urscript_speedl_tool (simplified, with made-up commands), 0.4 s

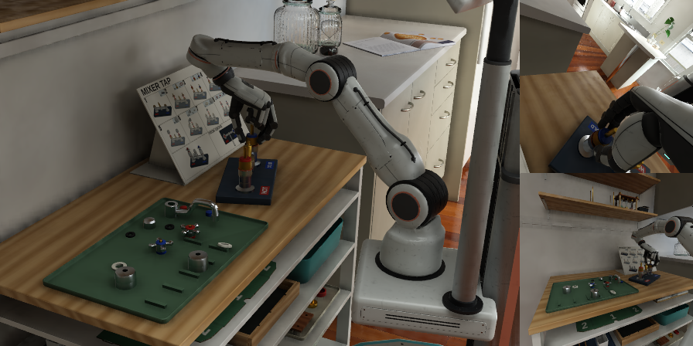R -12 746 1987, 1 100 -1, 100 -1 4, 31, tips 20 38 177, 34 91 178, 9 89 178, -14 61 79, -31 60 72. Base. Camera 857, 1 40 92, 100 -1 0

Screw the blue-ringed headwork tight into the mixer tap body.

speedl(in_tool([0.002, 0.002, 0.000, 0.00, 0.01, -1.37]), a=5)
rq_move(183)
set_thumb([0.002, 0.000, 0.000])
set_index([0.000, 0.010, 0.000])
set_middle([0.000, 0.015, 0.000])
set_ring([0.001, -0.008, 0.027])
set_little([-0.001, -0.006, 0.019])
set_base([0.000, 0.000, 0.000])
